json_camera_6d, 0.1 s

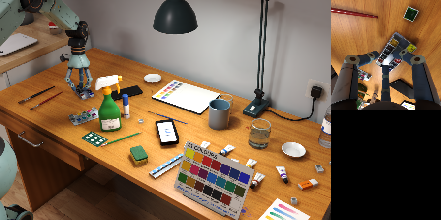R -374 -102 1653, -2 94 35, 83 -17 52, 37, tips 0 -27 146, 23 13 146, -23 13 147. Base. Camera 1615, -1 -83 -56
{"arm": {"position": [-0.374, -0.102, 1.653], "rotation": [-0.550, -0.300, 0.779, 0.835, -0.173, 0.523], "gripper": 0.037, "thumb": [0.000, -0.027, 0.146], "index": [0.023, 0.013, 0.146], "middle": [-0.023, 0.013, 0.147]}, "base": [0.000, 0.000, 0.000]}

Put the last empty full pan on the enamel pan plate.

{"arm": {"position": [-0.380, -0.107, 1.663], "rotation": [-0.553, -0.362, 0.751, 0.821, -0.084, 0.564], "gripper": 0.037, "thumb": [0.000, -0.027, 0.146], "index": [0.023, 0.013, 0.146], "middle": [-0.023, 0.013, 0.147]}, "base": [0.000, 0.000, 0.000]}
